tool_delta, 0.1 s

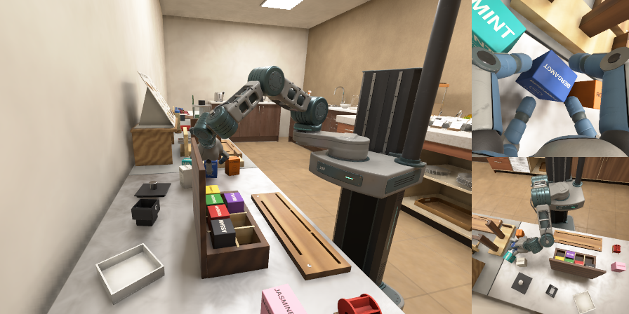R -103 299 939, -3 69 72, 100 0 4, 68, tips 0 -44 157, 44 0 157, 0 43 158, -43 0 157. Camera 376, 1 28 96, 100 -2 0

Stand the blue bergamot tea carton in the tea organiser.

R500500500500500500490t500505500i495500500m500494499r505500500
